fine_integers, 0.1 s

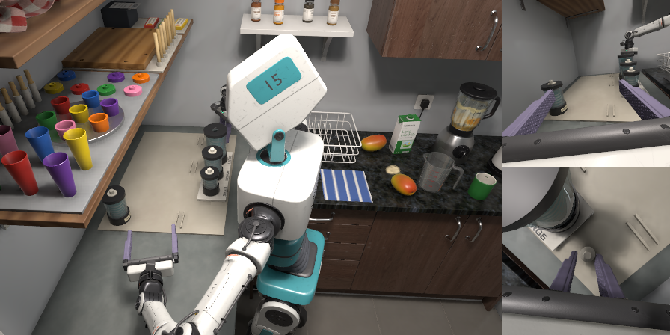R 452 -568 61, 8 12 -99, 81 -59 0, 36. L 422 172 187, 47 -88 0, -88 -47 0, 128. Base. Camera -104 815 1105, 22 -74 -64, -96 -29 1
45245,-56825,6079,-27330,-13886,-1946,3584,42235,17201,18721,15575,-9403,15615,12800,0,0,0

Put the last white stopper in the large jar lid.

45275,-56757,6141,-27373,-13875,-1978,3584,42211,17218,18741,15570,-9402,15618,12800,-5,5,-3
